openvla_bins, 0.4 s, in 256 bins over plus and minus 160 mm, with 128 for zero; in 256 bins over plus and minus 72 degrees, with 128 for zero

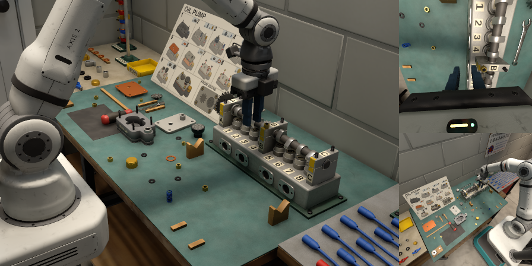R 127 -34 1182, -2 88 48, 76 -30 58, 24. Base. Camera 709, 1 -88 -48

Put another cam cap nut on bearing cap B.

88 155 120 129 70 96 55 128 128 128
